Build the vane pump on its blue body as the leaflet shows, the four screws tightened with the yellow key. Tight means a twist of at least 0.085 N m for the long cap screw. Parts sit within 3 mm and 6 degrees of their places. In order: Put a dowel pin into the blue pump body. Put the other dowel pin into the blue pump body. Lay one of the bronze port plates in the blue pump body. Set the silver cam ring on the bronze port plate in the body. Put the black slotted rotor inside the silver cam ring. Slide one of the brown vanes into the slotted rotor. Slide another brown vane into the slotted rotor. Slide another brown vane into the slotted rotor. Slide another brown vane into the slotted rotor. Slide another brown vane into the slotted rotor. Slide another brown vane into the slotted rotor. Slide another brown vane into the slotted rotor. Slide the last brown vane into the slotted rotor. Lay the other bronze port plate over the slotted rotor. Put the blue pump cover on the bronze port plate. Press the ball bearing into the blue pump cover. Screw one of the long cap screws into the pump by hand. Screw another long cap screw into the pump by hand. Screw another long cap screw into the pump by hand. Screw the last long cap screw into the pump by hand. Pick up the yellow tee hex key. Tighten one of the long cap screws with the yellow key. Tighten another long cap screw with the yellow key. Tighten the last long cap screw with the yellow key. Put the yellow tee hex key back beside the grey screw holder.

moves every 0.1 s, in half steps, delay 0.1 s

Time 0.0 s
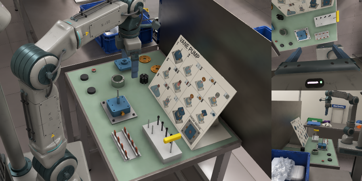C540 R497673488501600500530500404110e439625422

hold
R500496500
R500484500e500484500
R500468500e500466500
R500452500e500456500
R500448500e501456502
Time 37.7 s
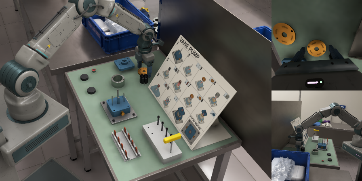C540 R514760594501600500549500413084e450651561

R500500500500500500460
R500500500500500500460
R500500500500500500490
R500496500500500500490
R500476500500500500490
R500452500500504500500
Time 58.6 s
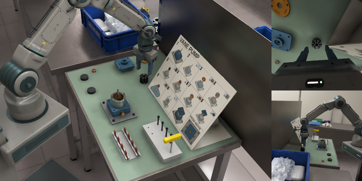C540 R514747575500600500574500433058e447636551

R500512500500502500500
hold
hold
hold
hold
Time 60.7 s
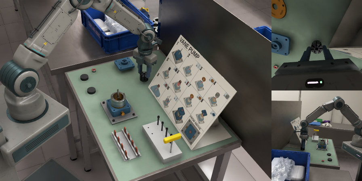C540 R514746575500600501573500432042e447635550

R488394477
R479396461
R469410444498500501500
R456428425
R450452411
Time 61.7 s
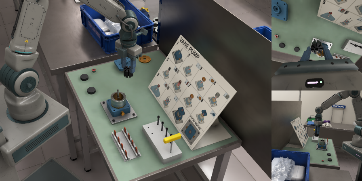C540 R492718537500600500573500432042e422608522

R460502428
R469504446
R480506465
R486508478
R493508488
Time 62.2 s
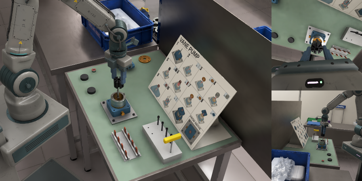C540 R485719524500600500573500432042e417605515

R498508495
R500506500
R500502500
hold
hold
hold
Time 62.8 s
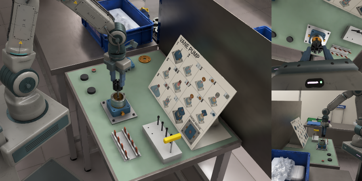C540 R484721523500600500573500432042e418605515

R500506500
R500514500500502500500
R500524500
R498532501
R498538501
R500540500
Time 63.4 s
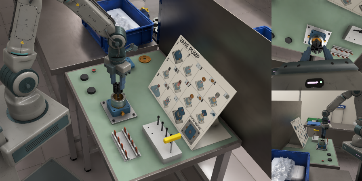C540 R484727523500600500573500431042e422607518

R502530499
R500520500
R500514500
R500512500
R500508500
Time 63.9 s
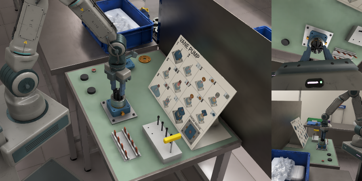C540 R485734523500600500573500431042e427609521

hold
hold
hold
R500510500
R500522500
R500524500
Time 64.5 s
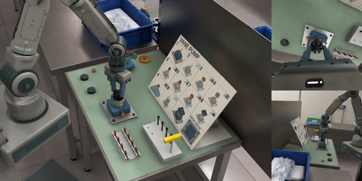C540 R484736523500600500573500431042e428610521

R499516498
hold
hold
hold
R500500500500500500511
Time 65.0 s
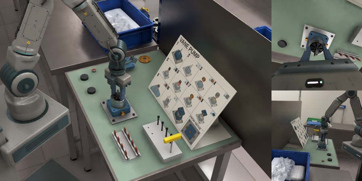C540 R484739523500600500573500431042e431611522

hold
hold
hold
R500486500
R500462500
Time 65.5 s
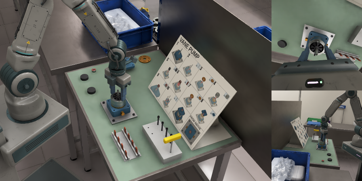C540 R484739523500600500573500431053e431611522

R501442493500508500500
R506434478500520500500
R509446461500540500462
R514470442500562500500
R516490432500576500500e507502501
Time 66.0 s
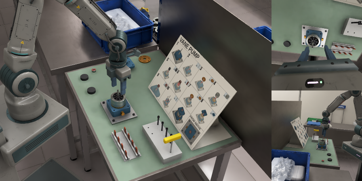C540 R486725516500600500551500414053e422606516

R517500429500580500500
R516504432498580501500
R516508432498580501500
R515520434500580500500
R515532439500580500500
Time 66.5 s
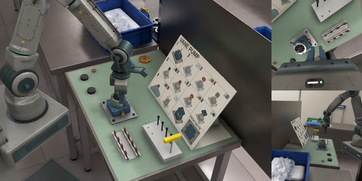C540 R490727497500600500479500402015e429609518

R512546449500580500500
R510558463498580501500
R507564475498578501500
R504564485499574498500
R500554491499560498500
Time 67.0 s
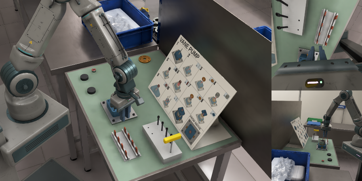C540 R493742488500600500420500441015e444619523

R500538496500542500500
R500524500500522500500
R500516500500510500500
R500508500
R500504500
